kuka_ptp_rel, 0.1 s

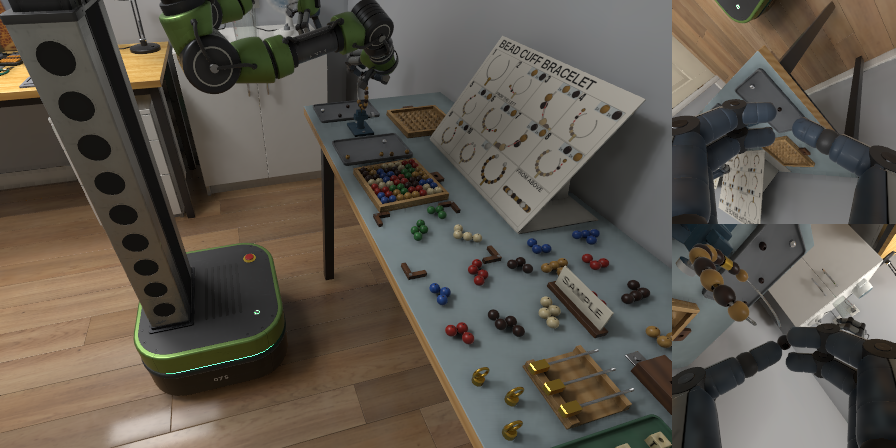R joints -10 6 96 24 -67 -123, 539 23 963, -6 84 -53, -81 27 52, 3, tips 0 -10 129, 12 11 131, -12 8 130. L joints 29 3 109 12 -88 -155, 474 343 961, 0 -50 -87, 71 61 -35, 13, tips 0 15 130, 12 -15 131, -12 -14 131. Torso joints 716. Base. Camera 190 -990 1308, 20 75 -63, 97 -26 0

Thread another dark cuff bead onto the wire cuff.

R: GRIP(0.5)
L: GRIP(12.2)
